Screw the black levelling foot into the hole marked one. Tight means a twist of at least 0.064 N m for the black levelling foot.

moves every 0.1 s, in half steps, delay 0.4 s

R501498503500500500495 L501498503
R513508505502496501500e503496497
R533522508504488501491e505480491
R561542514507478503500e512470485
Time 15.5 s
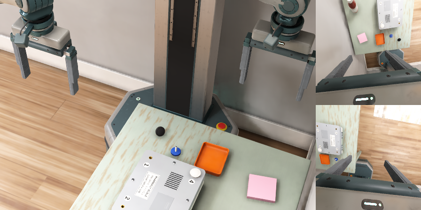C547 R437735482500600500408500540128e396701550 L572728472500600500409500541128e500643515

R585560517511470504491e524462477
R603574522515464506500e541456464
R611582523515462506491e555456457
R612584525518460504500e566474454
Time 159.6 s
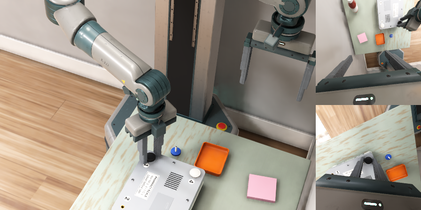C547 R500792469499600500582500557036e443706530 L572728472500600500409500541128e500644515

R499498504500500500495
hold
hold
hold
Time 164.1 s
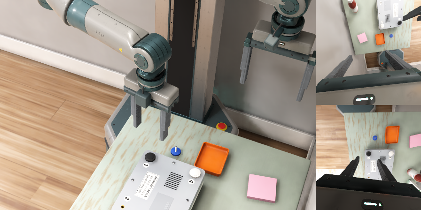C547 R499765470500600501584501446070e439693529 L572728472500600500409500541128e500644515

hold
hold
hold
hold
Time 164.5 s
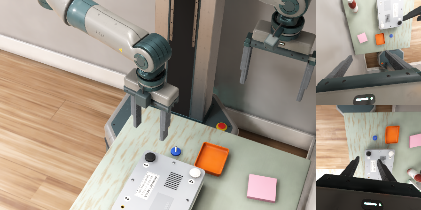C547 R499765470500600501584501446070e439693529 L572728472500600500409500541128e500644515

done
